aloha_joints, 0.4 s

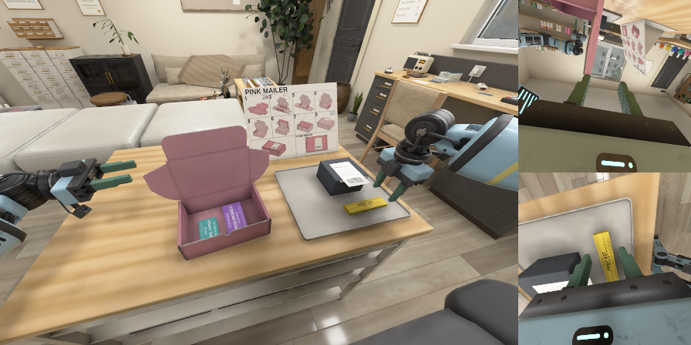R joints 108 77 -75 99 -92 94 -69, 471 -481 72, 0 0 -100, -100 -1 0, 50. L joints 88 47 -51 70 -27 70 -84, 613 220 175, 10 -100 -1, 100 10 -1, 50. Torso joints 366. Base. Head -14 41. Camera 211 -20 456, 74 -18 -65, -24 -97 0
[1.534, 0.816, -0.894, 1.221, -0.479, 1.219, -1.459, 0.46, 1.888, 1.338, -1.316, 1.730, -1.608, 1.634, -1.199, 0.45, 0.366, 0.000, 0.000, 0.000, -0.244, 0.708]

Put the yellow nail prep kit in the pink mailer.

[1.534, 0.817, -0.894, 1.222, -0.478, 1.218, -1.458, 0.46, 1.815, 1.336, -1.376, 1.735, -1.647, 1.503, -1.189, 0.45, 0.366, 0.000, 0.000, 0.000, -0.242, 0.707]
